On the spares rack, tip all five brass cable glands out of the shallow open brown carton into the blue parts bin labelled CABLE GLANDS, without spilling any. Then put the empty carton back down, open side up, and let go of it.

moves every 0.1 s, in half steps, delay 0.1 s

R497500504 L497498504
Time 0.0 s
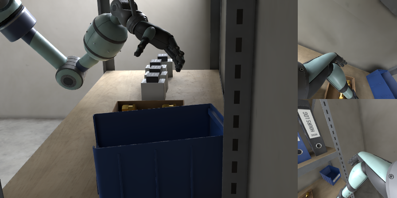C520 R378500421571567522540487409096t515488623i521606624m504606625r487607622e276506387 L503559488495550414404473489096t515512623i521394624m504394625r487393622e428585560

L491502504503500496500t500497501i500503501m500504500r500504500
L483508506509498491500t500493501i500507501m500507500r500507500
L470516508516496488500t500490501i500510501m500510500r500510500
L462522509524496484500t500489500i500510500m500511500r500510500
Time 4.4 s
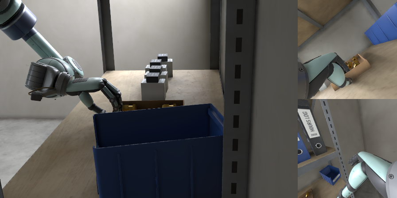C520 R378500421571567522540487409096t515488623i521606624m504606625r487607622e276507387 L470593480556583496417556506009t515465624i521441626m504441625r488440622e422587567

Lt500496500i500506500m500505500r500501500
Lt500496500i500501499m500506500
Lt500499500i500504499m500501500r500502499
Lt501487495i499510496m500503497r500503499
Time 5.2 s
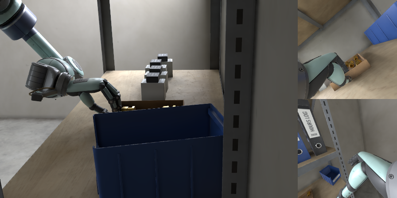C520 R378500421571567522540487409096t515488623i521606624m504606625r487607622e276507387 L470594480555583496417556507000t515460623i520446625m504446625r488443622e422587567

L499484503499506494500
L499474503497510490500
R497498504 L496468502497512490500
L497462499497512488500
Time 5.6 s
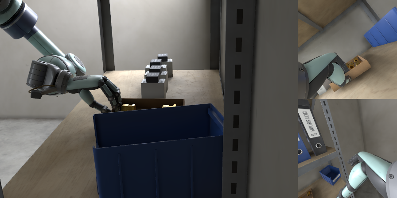C520 R378500421571567522540487409096t515488623i521606624m504606625r487607622e276507387 L470591480558581492420558511000t515460623i521446625m504446625r488444622e423584569

L499460498498510487500
L499468498498508492500
L500476500497506495500
L498486501497504495500
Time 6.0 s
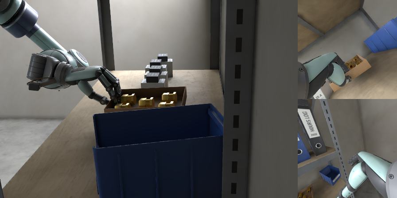C520 R378500421571567522540487409096t515488623i521606624m504606625r487607622e276507387 L470584479561578487423562516000t515460623i521446625m504446625r488444621e426581572

hold
hold
hold
L502484499501504497500
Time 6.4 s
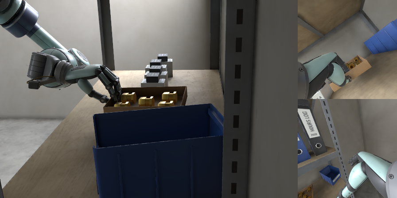C520 R378500421571567522540487409096t515488623i521606624m504606625r487607622e276507387 L471583479562578486424563517000t515460623i521446625m504446625r488444622e427581572

L507468492503506501500e529490473
L514452487505510502500
L516440481506514499500
L519428475510520497500
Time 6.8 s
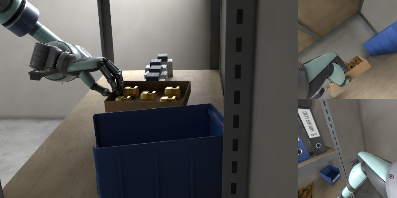C520 R378500421571567522540487409096t515488623i521606624m504606625r487607622e276507387 L473577476559579486424561523000t515460623i521446625m504446625r488444621e431578571

L520418468512524497500
L523414465514528493500e557454457
L523416460515530490500e556450460
L520424459516530488500
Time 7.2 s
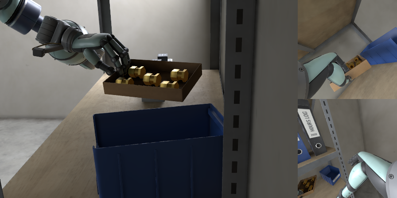C520 R378500421571567522540487409096t515488623i521606624m504606625r487607622e276507387 L478561468558580483432558544000t515460623i521446625m504446625r488444622e441570566

L519434460516530483500
L517446461517528481500
L515454462516526481500
L514462460509526487500
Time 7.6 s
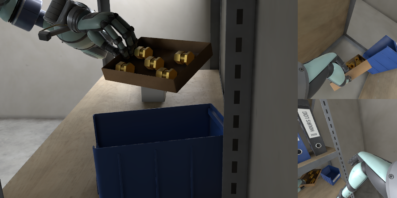C520 R378500421571567522540487409096t515488623i521606624m504606625r487607622e276507387 L482549459562576482449557565000t515460623i521446625m504446625r488443622e450560561

L517468456504528489500i499518492m500509496r500507497
L517472456501528488500
L513478458505528487500
L511484462506524484500
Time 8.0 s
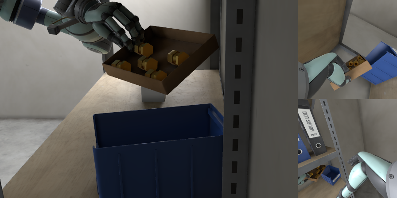C520 R378500421571567522540487409096t515488623i521606624m504606625r487607622e276507387 L487543448563573474468556577000t514460623i520446625m503446625r487443622e454555557

L510488464506522480500
L510492469505522478500
L510492469504520476500
L511494468501520475500t507469485i499516493r502510496
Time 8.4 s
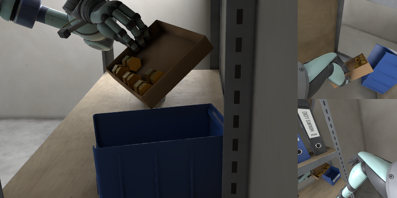C520 R378500421571567522540487409096t515488623i521606624m504606625r487607622e276507387 L490541440569565468489553584000t513461623i520448625m503445626r486441623e455552555

L514496464500522471500
L518498463498522472500
L519498466495522476500t507469485i497513494
L518498473492520479500
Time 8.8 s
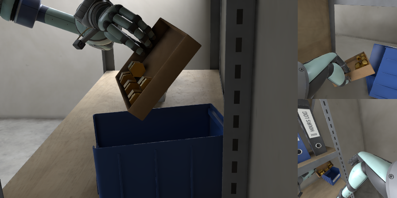C520 R378500421571567522540487409096t515488623i521606624m504606625r487607622e276507387 L494541431574552458513551585000t513462624i524450625m503445626r487440623e456551553

L517500481490518485500
L512498488490514489500
L507496492492510493500t508468484i496511494m501510494r501511495
L503496496
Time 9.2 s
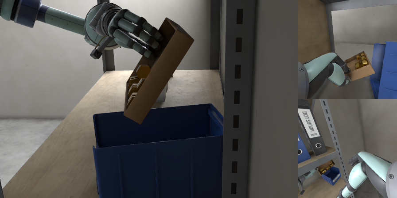C520 R378500421571567522540487409096t515488623i521606624m504606625r487607622e276507387 L498541425574542447528552581000t513462624i523450625m503445626r487440623e457550552

L499496503
hold
L496496506496500502500
L497496504t510469485i500513495
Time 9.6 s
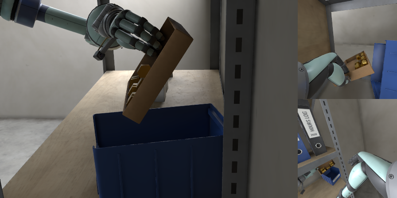C520 R378500421571567522540487409096t515488623i521606624m504606625r487607622e276507387 L498541425573541446530552580000t512461624i520449624m503445626r487439623e457550552

L502496499495504498500
L506498495495510494500
L516498492493514490500
L523496489491518486500
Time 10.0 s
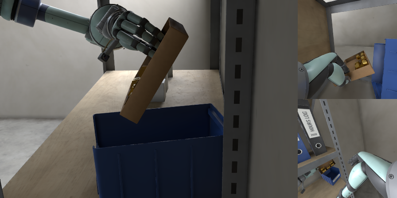C520 R378500421571567522540487409096t515488623i521606624m504606625r487607622e276507387 L500541423572538442535552578000t513462624i521449625m503445625r487439623e457549552

L528498484489520481500t510468484i499511495
L538498482487522477500
L551500478488520475500
L565498473490518474500
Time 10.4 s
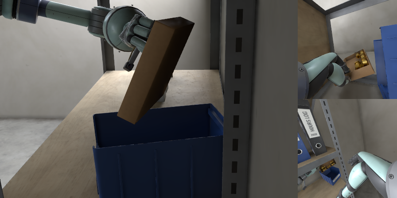C520 R378500421571567522540487409096t515488623i521606624m504606625r487607622e276507387 L508542418566524429554550568000t513462624i522450624m503445625r487439623e460542549

L560498467486512476500
L551494467482506476500
L526494476476506478500t511468484i498508497r501512494
L506492490474508479500
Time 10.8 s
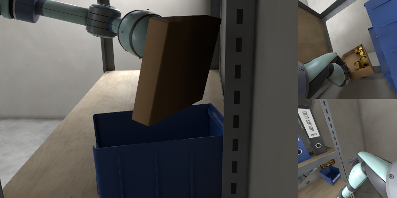C520 R378500421571567522540487409096t515488623i521606624m504606625r487607622e276507387 L521541410563504423568544558000t513462624i522451624m503445625r487440623e461538533

L493494499473506482500
L487494506473500484500i498508496r501510495
L485498511474496488500
L486500513477494489500i498506497r501507497
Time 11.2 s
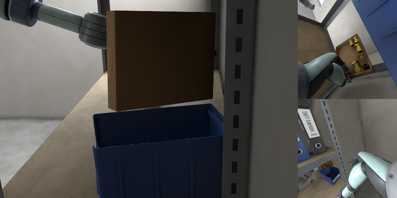C520 R378500421571567522540487409096t515488623i521606624m504606625r487607622e276507387 L521540409560481422576543548000t514463624i521452624m503446624r488442621e458543522

L485500514477492489500t510467482
L483502515479490488500t509468483i499512494r500502499
L482504518480490490500t508470484i499515493m501507497
L480502518480488490500t506472485i499517492
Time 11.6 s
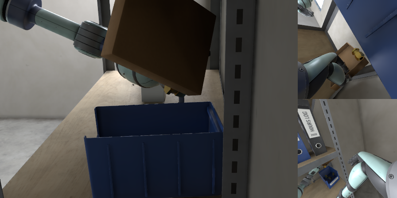C520 R378500421571567522540487409096t515488623i521606624m504606625r487607622e276507387 L520540411562464430578543546000t518458623i521446626m504447624r488447619e455549518

L480502518481488489500m501508496r500498502e478506453
L479500517481490489500t505472486i502520492m501508496
L484494517486492489500
L483496515490494494500t503472486i501520491r500501500
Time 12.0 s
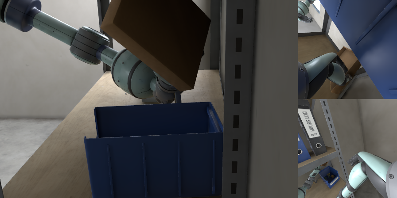C520 R378500421571567522540487409096t515488623i521606624m504606625r487607622e276507387 L518541414563450440578543546000t519458623i519445626m504448624r488445620e452553516

hold
L489494510499500498500
Li496518492m500509495r500502499
hold
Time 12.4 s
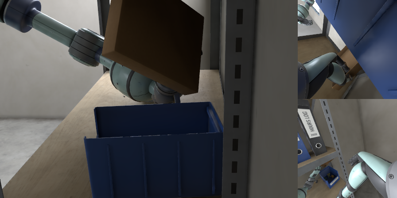C520 R378500421571567522540487409096t515488623i521606624m504606625r487607622e276507387 L517541415562447442578542546000t519459624i524447626m505447625r488446620e451554515

hold
Lt500471484i494516492
L491492509
hold
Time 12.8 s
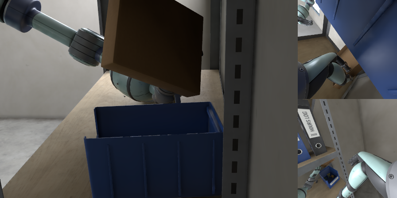C520 R378500421571567522540487409096t515488623i521606624m504606625r487607622e276507387 L517541414562447442578542546000t520460624i527449625m504447625r488446620e451554515

hold
Lt499469485
hold
hold
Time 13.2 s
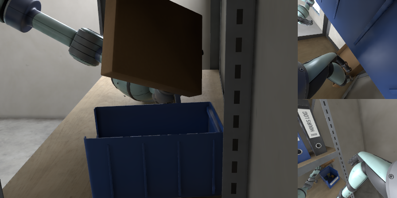C520 R378500421571567522540487409096t515488623i521606624m504606625r487607622e276507387 L517540415562447442578542546000t520461624i527449625m504447624r488446620e451554515

L494494510505498506500
L493494514512498512500t498468484i492515493r501503499
L494494520521498516500
L495494522526498523500
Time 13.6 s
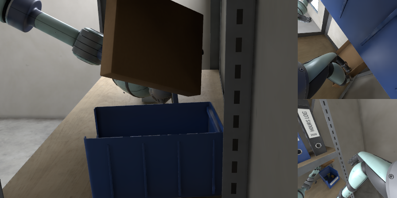C520 R378500421571567522540487409096t515488623i521606624m504606625r487607622e276507387 L517540415565454440576543549000t519460624i526449625m504447624r488446620e453554521

L493492528530498530500
L490492531532498534500
L486492536531496536500t498470484i495518491
L480492543529494537500
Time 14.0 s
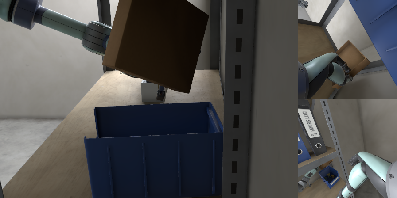C520 R378500421571567522540487409096t515488623i521606624m504606625r487607622e276507387 L516540420573484434565546561000t519460624i524448626m504447624r489446620e456552539

L473500551528494540500
L468506558524494542500i500518492r500502499
L464516564518492542500
L462522569514490542500
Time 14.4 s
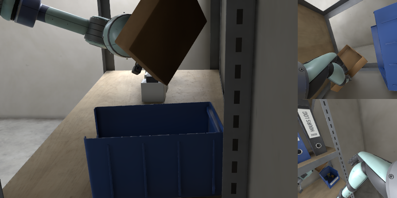C520 R378500421571567522540487409096t515488623i521606624m504606625r487607622e276507387 L511542431576519437548549573000t516458623i517446626m504447624r489448620e456550555

L458530573509486542500t501472486e466552527
L456534579505482542500e457560527
L455540581500478542500e446572517
L455544581497474539500e436582506
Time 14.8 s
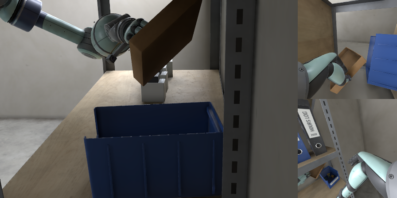C520 R378500421571567522540487409096t515488623i521606624m504606625r487607622e276507387 L503550447572546448523556580000t515458623i516446626m504447624r489448619e448561566

L458544573498470537500t500473486i503520491m501508496e430586489
L460544565497466535500e431584471
L462538556495464531500
L465536548495462531500
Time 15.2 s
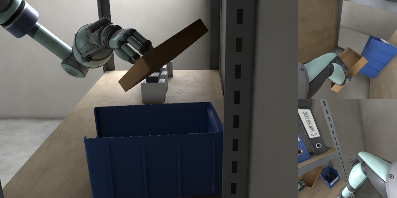C520 R378500421571567522540487409096t515488623i521606624m504606625r487607622e276507387 L494560463567564462489559580000t516458623i521446626m504447625r489447620e432578569

L469534541497462530500
L471532536499462529500
L472530529499462531500
L473528526501464530500
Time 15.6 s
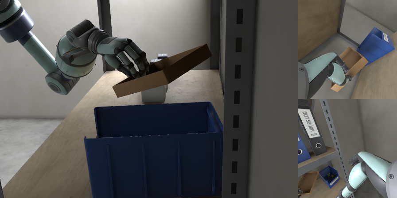C520 R378500421571567522540487409096t515488623i521606624m504606625r487607622e276507387 L488568473560578479455554571000t516458623i521446626m505447625r489447620e419590562

L475528523504464531500
L479528521505464533500
L480528518507466534500
L479530517509468533500
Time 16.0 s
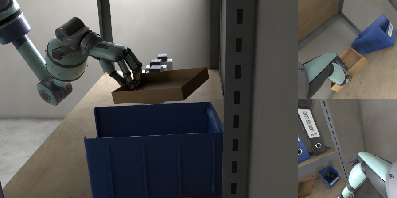C520 R378500421571567522540487409096t515488623i521606624m504606625r487607622e276507387 L482575478543590495426538556000t516458623i521446626m505447625r489447620e414595550

L479536517510466531500
L479542517509466529500
L480548514510472522500
L483554510510480515500
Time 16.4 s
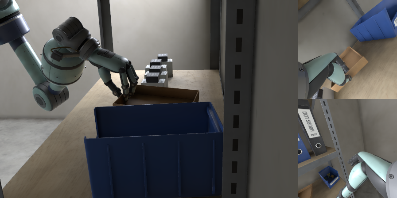C520 R378500421571567522540487409096t515488623i521606624m504606625r487607622e276507387 L477584482521597509409516537000t516458623i521446626m505447625r489447620e413596539

L488548508506488508500t498473486m500508496r500503498
L492538506504494503500
L497520504
L499508503
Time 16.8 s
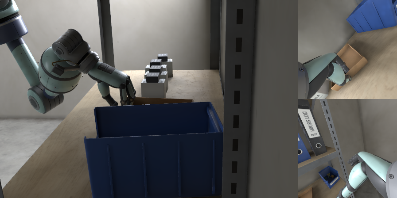C520 R378500421571567522540487409096t515488623i521606624m504606625r487607622e276507387 L475593483515598515405510530000t516458623i521446626m504447625r488447619e409597539

hold
hold
hold
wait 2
L499500503
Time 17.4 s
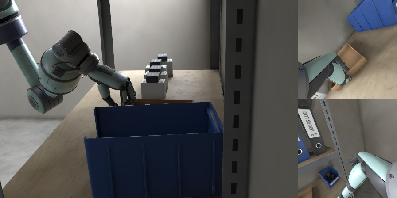C520 R378500421571567522540487409096t515488623i521606624m504606625r487607622e276507387 L475593483515598515405510530000t516459623i521447626m504447625r488447619e408598539

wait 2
Lt499476488i498518492m501507497r500502499
L498496501t498488496i499508497m500503499r500501500
Lt500501500i500499500m499500500r500499500
Lm500499500
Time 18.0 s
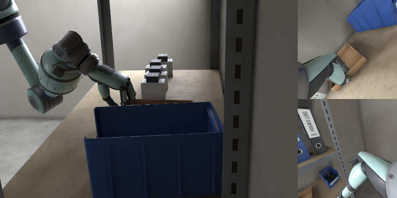C520 R378500421571567522540487409096t515488623i521606624m504606625r487607622e276507387 L475593483515598515405510530000t516459624i521446626m504447625r488447619e408598539

Li500499500r500499500
L497498504t500500499i500499500m500499500r500499500
Lt500501500i500498500m500498500r500498500
L499496503t499505500i500493500m500495500r500494500
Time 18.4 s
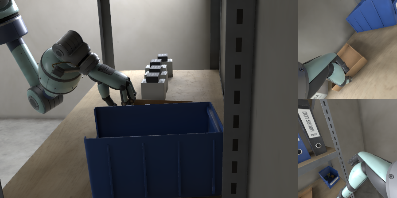C520 R378500421571567522540487409096t515488623i521606624m504606625r487607622e276507387 L475593483515598515405510530001t516461624i521444626m504445625r488446620e408598539

L499486503t499510501i500491499m500491500r500490501
L499472503t499502500i500499499m500499500r500496502
L498456501496500495500t499503500i500500499m500498500r499495502
L496446500494500492500t500504500i500497500m500496500r499494501
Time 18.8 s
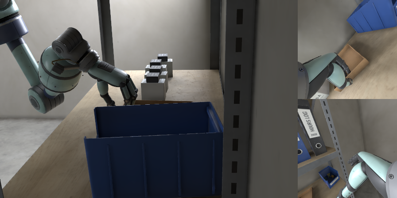C520 R378500421571567522540487409096t515488623i521606624m504606625r487607622e276507387 L475590483515598515405510530015t515468624i521437625m504439625r488438621e410597538

L494444496488498484500t500509500i500492500m500491500r500490500
L491448491482496476500t500511500i500490500m500489500r500490500
L486448485480496472500t500511500i500489500m500489500r500489500
L482446480480494472500t500511500i500489500m500489500r500489500e494502487
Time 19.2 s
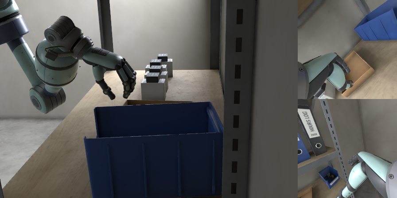C520 R378500421571567522540487409096t515488623i521606624m504606625r487607622e276507387 L475579481526596507407524528028t515475624i521432625m504431625r488428622e411597536

L480454481479494475500t500511500i500489500m500489500r500488500e492502488
L481464484481496478500t500512500i500489500m500489500r500489500
L485474492485498483500t500512500i500489500m500489500r500489500
L489480496489500487500i500492500m500492500r500492500
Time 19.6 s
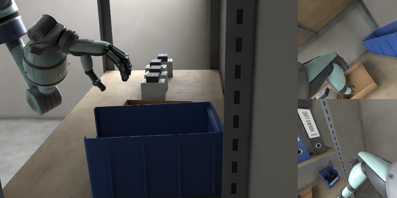C520 R378500421571567522540487409096t515488623i521606624m504606625r487607622e276507387 L472570476544590494412544519056t515489624i521418625m504417625r487414622e407598536

L493490499495500494500r500496500
Lr500501500
hold
hold
